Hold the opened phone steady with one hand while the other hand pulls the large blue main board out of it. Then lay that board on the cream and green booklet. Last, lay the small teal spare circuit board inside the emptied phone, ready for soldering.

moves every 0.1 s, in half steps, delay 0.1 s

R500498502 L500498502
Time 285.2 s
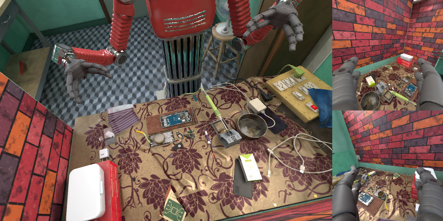C556 R419611355568507427427510433126t518426647i518574647m482574647r482426647e411657455 L574591374446507416416494554126t518574647i518426647m482426647r482574647e592659459

Le519498512
Le547492530
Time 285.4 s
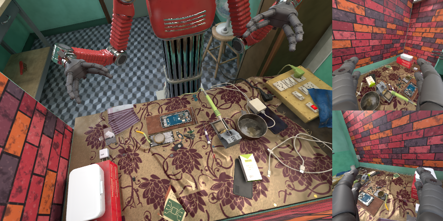C556 R419611355568507427427510433126t518426647i518574647m482574647r482426647e411657455 L574591374446507416416494554126t518574647i518426647m482426647r482574647e592659459

Le567486542
Le571480545
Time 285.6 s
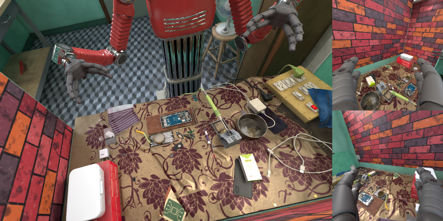C556 R419611355568507427427510433126t518426647i518574647m482574647r482426647e411657455 L574591374446507416416494554126t518574647i518426647m482426647r482574647e597658462

Le571476545
L500496500e569470543
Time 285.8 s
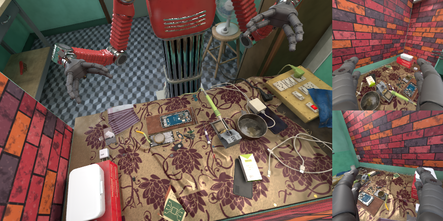C556 R419611355568507427427510433126t518426647i518574647m482574647r482426647e411657455 L574591374446507416416494554126t518574647i518426647m482426647r482574647e604656466

Le566466540
R500498500 Le566462540
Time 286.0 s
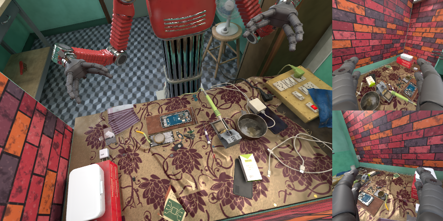C556 R419611355568507427427510433126t518426647i518574647m482574647r482426647e411657455 L574591374446507416416494554126t518574647i518426647m482426647r482574647e611653471

Le566458538
L502496502500500502500
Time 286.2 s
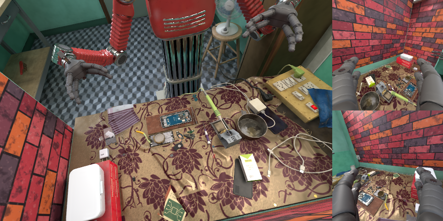C556 R419611355568507427427511433126t518426647i518574647m482574647r482426647e411657455 L574591374446507416416494554126t518574647i518426647m482426647r482574647e616651473

hold
hold
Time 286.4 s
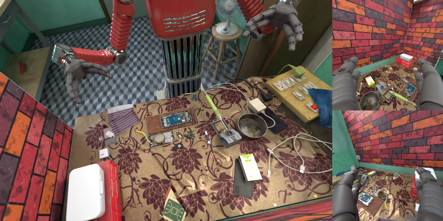C556 R419611355568507427427510433126t518426647i518574647m482574647r482426647e411657455 L574591374445507416416493554126t518574647i518426647m482426647r482574647e616651473

hold
hold
R514504504516500502500t500502500i500498500m500498500r500502500 L483502494507508509500t500497500i500503500m500503500r500497500
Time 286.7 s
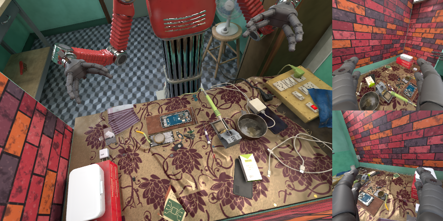C556 R419611355568507427427510433126t518426647i518574647m482574647r482426647e411657455 L574591374445507416416493554126t518574647i518426647m482426647r482574647e615651473

R525512507532502504500t500506500i500494500m500494500r500506500 L465506488514516518500t500494500i500506500m500506500r500494500
R532518506539502507500t500509500i500491500m500491500r500509500 L456510483517518522500t500491500i500509500m500509500r500491500
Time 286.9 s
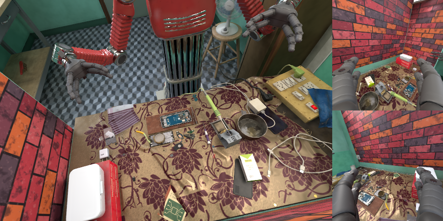C556 R420611356568510427427513433126t518427647i518573647m482573647r482427647e410657455 L573591373444507418417491556126t518573647i518427647m482427647r482573647e615651472

R532520506539502507500t500510500i500490500m500490500r500510500 L454512484519518523500t500490500i500510500m500510500r500490500
R532518506539502507500t500509500i500490500m500490500r500510500 L452514484520520521500t500491500i500510500m500510500r500490500
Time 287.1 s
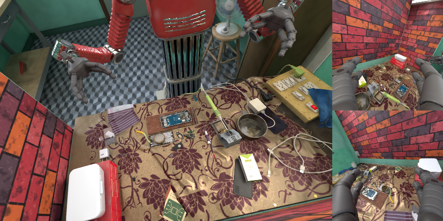C556 R423614356567522429426521436119t518432647i518567647m482567647r482433647e405654456 L568593372438507422423480560119t518568647i518432647m482432647r482568647e614651469

R534518506540502505500t500507500i500490500m500490500r500510500 L449516486520520519500t500493500i500510500m500510500r500490500
R536518504539504507500t500506500i500489500m500489500r500511500 L445520487522520517500t500494500i500511500m500511500r500489500
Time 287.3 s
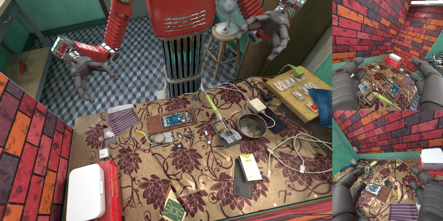C556 R427617357566533433425528440106t518439647i518561647m482561647r482439647e401652456 L563594370432508427429470563106t518561647i518439647m482439647r482561647e612652465

R538520505539504507500t500505500i500496500m500496500r500504500e467472472 L439524489524520515500t500495500i500511500m500511500r500489500
R538520505539502507500t500506500i500496500m500496500r500504500 L433530490525518511500t500494500i500511500m500511500r500489500
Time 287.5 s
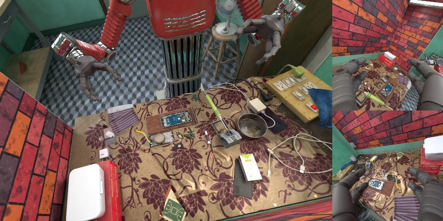C556 R431619357564545438423534446096t518443647i518555647m482555647r482445647e396649454 L557597369426509433436461566096t518557647i518445647m482445647r482555647e610652462

R542522503539502509500t500501500i500499500m500499500r500501500 L426538493528518505500t500493500i500511500m500511500r500489500
R544524503539502509500t500509501i500478499m500478499r500522499 L421546500527516497500t500492500i500511500m500511500r500489500
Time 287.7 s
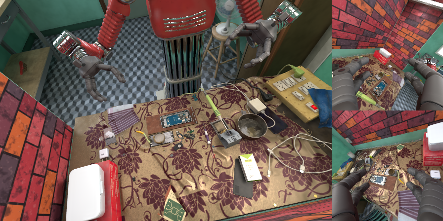C556 R435622358562555444422540452091t518446647i518553647m482553647r482447647e393646451 L550600368421511439442452566086t518554647i518452647m482452647r482548647e608652459

R548526504537504509500t500498500i500500499m500500499r500500499 L422548509524514489500t500492500i500512500m500512500r500488500
R552528504537504511500t500501499i500502499m500502499r500498499 L428550515519510478500t500491500i500512500m500512500r500488500e486496470
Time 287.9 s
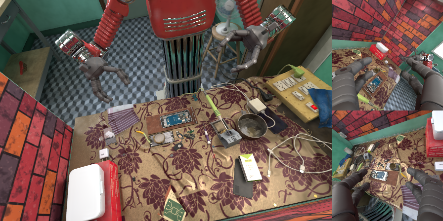C556 R439625358560564452420543459084t518448647i518548647m482548647r482452647e390642446 L541605367418517446446446564074t518549647i518458647m482458647r482542647e606652456

R556528503537504513500t500501499i500507500m500507500r500493500 L435548518516508472500t500491500i500512500m500512500r500488500
R564532500537504515500t500502499i500503500m500503500r500497500 L443546521512504469500t500491500i500512500m500512500r500488500
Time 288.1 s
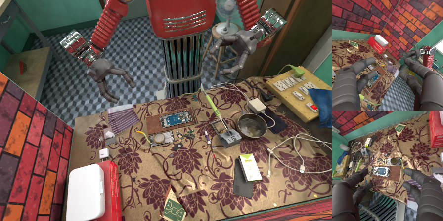C556 R445629359556572460418546466082t518448647i518547647m482547647r482453647e388638441 L533611369417527451445445562062t518543647i518465647m482465647r482535647e605652453

R577538499534506518500t500501500e526484417 L451542522508502467500t500491500i500512500m500512500r500488500
R591544499525506523500e549498415 L459538525506502465500t500490500i500506500m500506500r500494500
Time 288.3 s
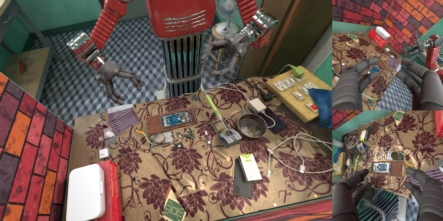C556 R451632359552580470415545474082t518450647i518549647m482549647r482451647e388635433 L527617371420538454440448561049t518538647i518472647m482472647r482528647e604651450

R601546496513504528500 L463536526504500464500t500489500i500505500m500505500r500495500
R607546495498500530500 L467534526502498466500t500489500
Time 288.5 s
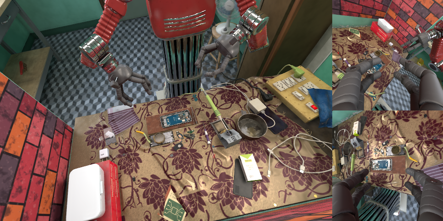C556 R460637359544587477411540480083t518450647i518549647m482549647r482451647e392635424 L523621373425549455434455560037t518532647i518478647m482478647r482522647e603649446

R605548495490498531500 L471530525500498466500t500495499i500508498m500508498r500492498
R597552494488498529500e566500442 L473528525500500466500t500481493i500529487m500529487r500471487
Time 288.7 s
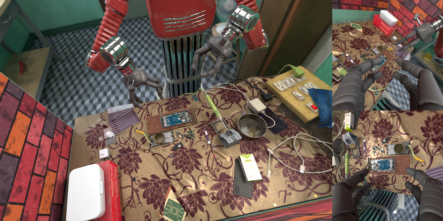C556 R471643358534591477406530481083t518450647i518549647m482549647r482451647e400636416 L519626376433558455428463559028t518525647i518480647m482480647r482520647e602648443

R583556494493498527500e560496451 L473528525498500466500t500497500i500499500m500499500r500501500
R561558495501498524500e559504465 L475530525498498466500
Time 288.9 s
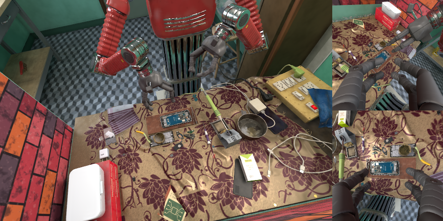C556 R481649357523594474404518479083t518450647i518549647m482549647r482451647e408636409 L517629379441566455424473559013t518519645i518489644m482489644r482511644e600647439

R547558498506498519500e555510479 L477526527498498468500t500506503
R529552497510498513500 L479526526498498468500i500493502
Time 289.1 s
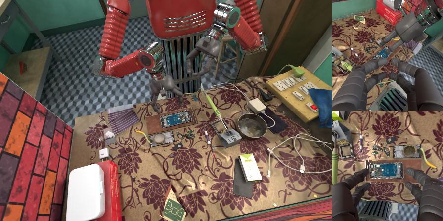C556 R488655356515595474403509479083t518450647i518549647m482549647r482451647e414636405 L514633381450573454421483559013t518517646i518488645m482487645r482513645e597646436

R514542500511498509500 L481522522498498469500
R504522500507500505500 L488512513498498482500
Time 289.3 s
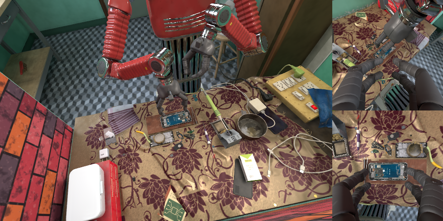C556 R491661356509597477402504478083t518450647i518549647m482549647r482451647e419637404 L512636384459578452419493558021t518519646i518482646m482482646r482518646e594645432

L495504507
hold
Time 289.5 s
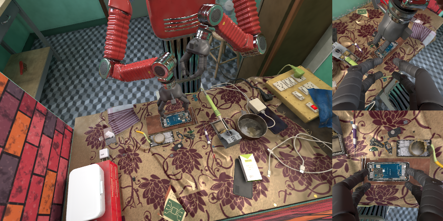C556 R492664356507598480402503478083t518450647i518549647m482549647r482451647e421638403 L511638385465580452418500558021t518519646i518481647m482481647r482519647e591644430

L500498502500500500500
hold
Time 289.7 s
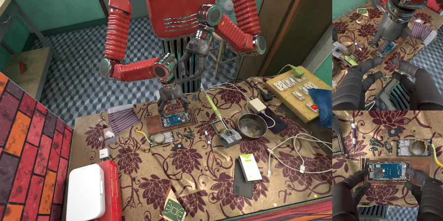C556 R492664356507598481402503479083t518450647i518549647m482549647r482451647e421638403 L511638385466580451418500558021t518519646i518481647m482481647r482519647e591644430

hold
R500496502 L500494502
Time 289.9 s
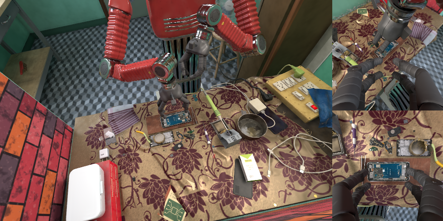C556 R492664356507598481402503479083t518450647i518549647m482549647r482451647e421638403 L511638385466580451418500558021t518519646i518481647m482481647r482519647e591644430

R500494502
hold
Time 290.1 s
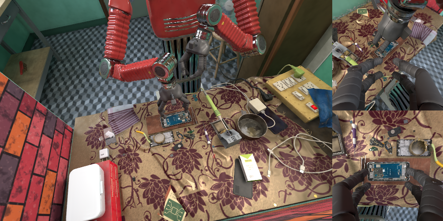C556 R492664356507598481402503479083t518450647i518549647m482549647r482451647e421638403 L511638385466580451418500558021t518519646i518481647m482481647r482519647e591644430

hold
hold
R500502500504500500500 L487514494494488501500
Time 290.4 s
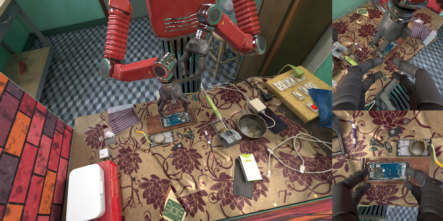C556 R492664356507598481402503479083t518450647i518549647m482549647r482451647e421638403 L511638385466580451418500558021t518519646i518481647m482481647r482519647e591644430

R500508500508500501500 L475530489488476503500
R502512500508500503500e505494493 L465540486485470504500
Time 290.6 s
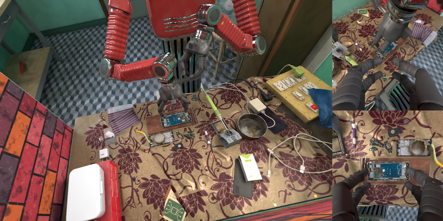C556 R492664356507598482402503479083t518450647i518549647m482549647r482451647e421638403 L510639385467580449417501555021t518519646i518481647m482481647r482519647e590645430

R502512498508500503500e503488488 L466544484483470504500
R502514498509500505500e504486484 L464546481481468504500
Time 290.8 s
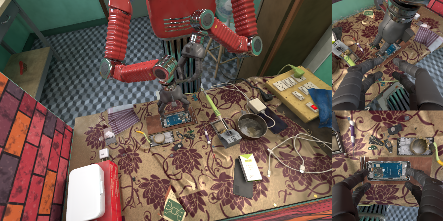C556 R492666356506599485402503479083t518450647i518549647m482549647r482451647e422637403 L507643383472577442411502546021t518519646i518481647m482481647r482519647e587647432

R500516498511502505500e504488486 L464546481481468504500
R500516498512502503500 L462548479483466504500
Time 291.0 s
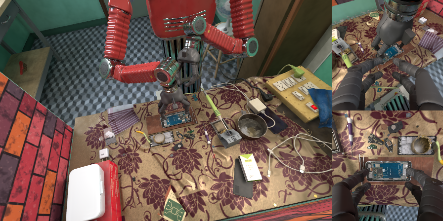C556 R492667356505599488402502479083t518450647i518549647m482549647r482451647e422636401 L504648380478572434407504535021t518519646i518481647m482481647r482519647e583650435

R502514500510500503500 L466548478483468504500
R502514500508500503500e507496493 L465550476483468504500e451516518
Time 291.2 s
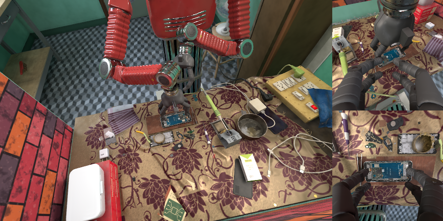C556 R492669355503600492402501480083t518450647i518549647m482549647r482451647e423635400 L500653378485568428403504523022t518519646i518481647m482481647r482519647e578652438

R502512500506500503500e501492490 L467550472483468504500e444518527
R500512498506500503500e497490490 L468550466483470504500e435522538
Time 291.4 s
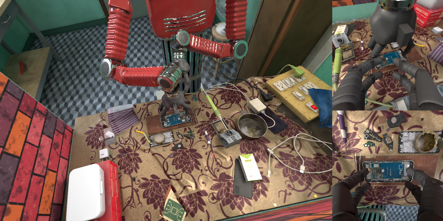C556 R492671356502600495402501479083t518450647i518549647m482549647r482451647e424635399 L497659375493563423401504512022t518519646i518481647m482481647r482519647e573654440

R500510500e499490492 L472552464483472504500e432520542
R500508500504500500500e498494496 L480546465488478503500
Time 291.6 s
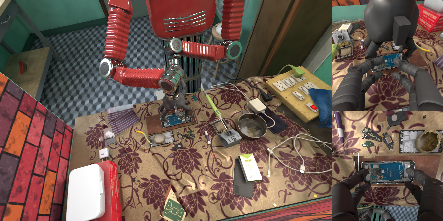C556 R492673355501600498402500479083t518450647i518549647m482549647r482451647e424634398 L493664371501559419400503500022t518519646i518481647m482481647r482519647e566656443

R500508500 L488538468492484503500
R502508500 L495526473496490502500
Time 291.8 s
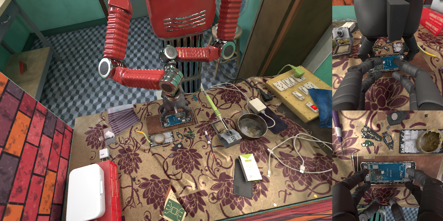C556 R492674355500600499402500479083t518450647i518549647m482549647r482451647e424633397 L491669368508555417400502491022t518519646i518481647m482481647r482519647e560657446

R502506502 L500518480498496502500
R500504502502500500500 L501518490
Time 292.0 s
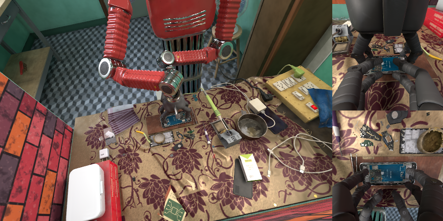C556 R492675355501600499402500480083t518450647i518549647m482549647r482451647e424633398 L491673364511553416401501487022t518519646i518481647m482481647r482519647e558657446

L500522496
R500500500 L500516502
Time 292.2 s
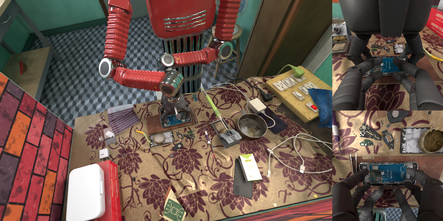C556 R492676355500600500402500480083t518450647i518549647m482549647r482451647e424633398 L491675363511553416401500487022t518519646i518481647m482481647r482519647e558657446

L502512502
hold
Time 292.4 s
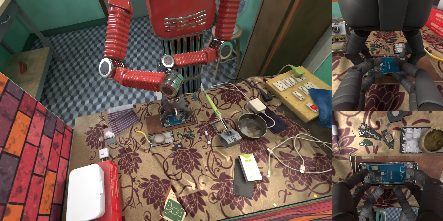C556 R492676355500600500402500480083t518450647i518549647m482549647r482451647e424633398 L490675363511552415401499487022t518519646i518481647m482481647r482518646e558657446

hold
R500504500 Lr500503502
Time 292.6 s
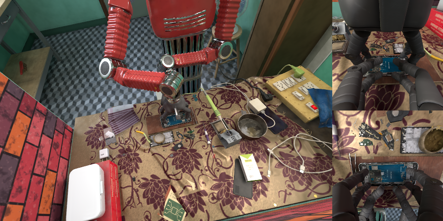C556 R492676355500600500402500480083t518450647i518549647m482549647r482451647e424633398 L490675363511552415401499487022t518519646i518481647m482481647r482517645e558657446

R498512500
R498514500
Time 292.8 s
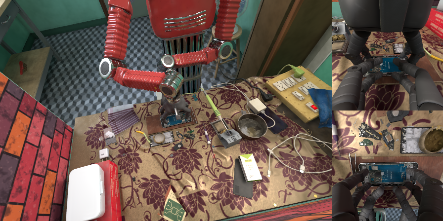C556 R492677355500600500402500480083t518450647i518549647m482549647r482451647e424633398 L490675363511552415401499487022t518519646i518481647m482481647r482517646e558657446

R500512500 Lr500504502
R502506500
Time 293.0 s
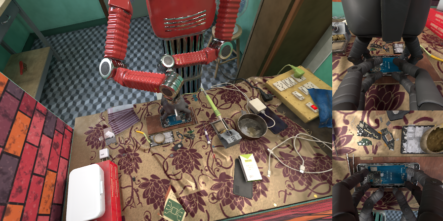C556 R492678355500600500402501479083t518450647i518549647m482549647r482451647e424634398 L490675363510552415401499487022t518519646i518481647m482481647r482517646e558657446

R504502500
Lr500505502
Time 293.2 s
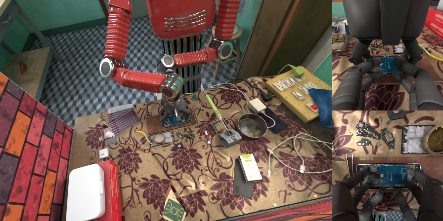C556 R492679355500600500402500480083t518451647i518550646m482550646r482451647e424634398 L490675363511552415401499487022t518519646i518481647m482481647r482517646e558657446

Lr500505503
Rt500501500i500498500m500498500r500502500 Lm500501500
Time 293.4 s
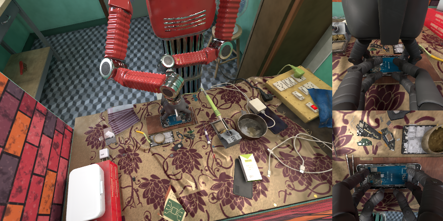C556 R493679355500600500402500480083t518452647i518551646m482550646r482451646e424634398 L490675363511552415401499487022t518519646i518481647m482481647r482517646e558657446

Rt500504500i500495500m500495500r500505500 Lr500506503
hold
Ri500494500m500494500r500505500 Lm500499500r500507502
Rt500502500i500499500m500499500r500501500 Lm500499500
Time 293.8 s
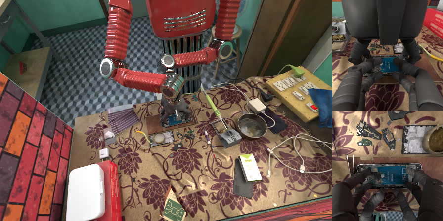C556 R493679355500600500402500480078t518455647i518549646m482549646r482453646e425634398 L490675363510552415401499487022t518519646i518481647m482481647r482517646e558657446

hold
Rt500502500 Lr500508503
Rt500503500
hold
Rt500507500i500488501m500488501r500511500
Rt500523496i500464495m500465495r500534494 Lr500508503
Rt500538489i500444483m500444483r500554482
R500502500500500500500t500543486i500438478m500438478r500560477 Lr500509503
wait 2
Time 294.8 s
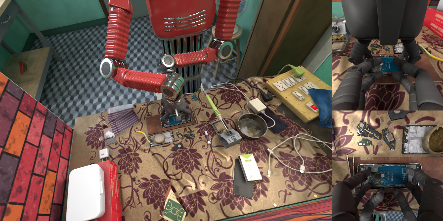C556 R493679355500600500402500480077t518456647i518549646m482549647r482453646e425634398 L491675363511552415401499487022t518519646i518481647m482481647r482518646e558657446

R500498500
R500494500 Lr500510503
R500490500
R500486500
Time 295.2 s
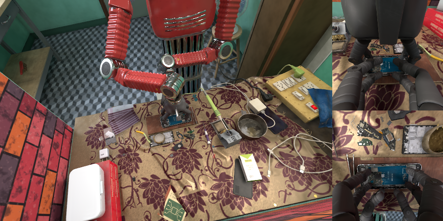C556 R493679355500600500402500480077t518456647i518550646m482549647r482454646e425634398 L491675363510552415401499487022t518519646i518481647m482481647r482518646e558657446

R500482500
R498484500500500500500
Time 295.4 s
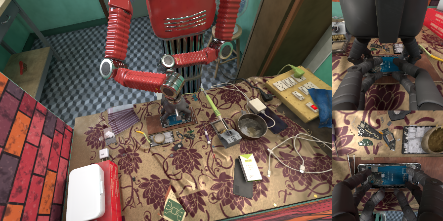C556 R493678355500600500402500479077t518456647i518550647m482549647r482454646e425634398 L491675363511552415401499487022t518519646i518481647m482481647r482518646e558657446

R498484500
R500484500 Lr500510502
